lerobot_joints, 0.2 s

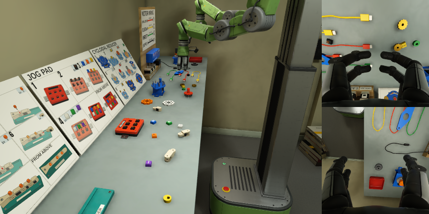R joints 47 -12 84 41 120 148 66, 377 -514 205, 0 0 -100, 99 12 0, 126, tips 18 -74 147, 18 74 147, -18 74 147, -18 -74 147. L joints -43 12 48 36 39 -118 -8, 453 -148 79, 0 0 -100, 0 100 0, 18, tips 18 17 130, 18 -17 130, -18 -17 130, -18 17 130. Torso joints 790. Base. Camera 303 1277 445, 18 -90 -40, -98 -20 -1
{"right_j1.pos": 46.8, "right_j2.pos": -12.4, "right_j3.pos": 84.3, "right_j4.pos": 40.9, "right_j5.pos": 119.5, "right_j6.pos": 148.4, "right_j7.pos": 65.9, "right_grip.pos": 100, "right_thumb_x.pos": 18.4, "right_thumb_y.pos": -73.8, "right_thumb_z.pos": 146.7, "right_index_x.pos": 18.4, "right_index_y.pos": 73.7, "right_index_z.pos": 146.7, "right_middle_x.pos": -18.4, "right_middle_y.pos": 73.7, "right_middle_z.pos": 146.7, "right_ring_x.pos": -18.4, "right_ring_y.pos": -73.7, "right_ring_z.pos": 146.7, "left_j1.pos": -42.8, "left_j2.pos": 12.0, "left_j3.pos": 47.8, "left_j4.pos": 35.8, "left_j5.pos": 39.5, "left_j6.pos": -117.6, "left_j7.pos": -7.7, "left_grip.pos": 14, "left_thumb_x.pos": 18.2, "left_thumb_y.pos": 17.5, "left_thumb_z.pos": 130.1, "left_index_x.pos": 18.4, "left_index_y.pos": -16.7, "left_index_z.pos": 130.2, "left_middle_x.pos": -18.4, "left_middle_y.pos": -17.1, "left_middle_z.pos": 130.2, "left_ring_x.pos": -18.4, "left_ring_y.pos": 17.2, "left_ring_z.pos": 130.3, "t1.pos": 789.5, "forward.pos": 0.0, "left.pos": 0.0, "turn_left.pos": 0.0}

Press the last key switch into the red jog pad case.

{"right_j1.pos": 46.7, "right_j2.pos": -12.8, "right_j3.pos": 84.6, "right_j4.pos": 41.1, "right_j5.pos": 119.4, "right_j6.pos": 148.5, "right_j7.pos": 65.9, "right_grip.pos": 100, "right_thumb_x.pos": 18.4, "right_thumb_y.pos": -73.8, "right_thumb_z.pos": 146.7, "right_index_x.pos": 18.4, "right_index_y.pos": 73.6, "right_index_z.pos": 146.7, "right_middle_x.pos": -18.4, "right_middle_y.pos": 73.6, "right_middle_z.pos": 146.7, "right_ring_x.pos": -18.4, "right_ring_y.pos": -73.6, "right_ring_z.pos": 146.7, "left_j1.pos": -42.7, "left_j2.pos": 11.7, "left_j3.pos": 48.1, "left_j4.pos": 36.1, "left_j5.pos": 39.6, "left_j6.pos": -117.7, "left_j7.pos": -7.8, "left_grip.pos": 15, "left_thumb_x.pos": 18.2, "left_thumb_y.pos": 17.6, "left_thumb_z.pos": 130.1, "left_index_x.pos": 18.4, "left_index_y.pos": -16.8, "left_index_z.pos": 130.2, "left_middle_x.pos": -18.4, "left_middle_y.pos": -17.2, "left_middle_z.pos": 130.1, "left_ring_x.pos": -18.4, "left_ring_y.pos": 17.3, "left_ring_z.pos": 130.3, "t1.pos": 789.5, "forward.pos": 1.3, "left.pos": -41.2, "turn_left.pos": 0.0}
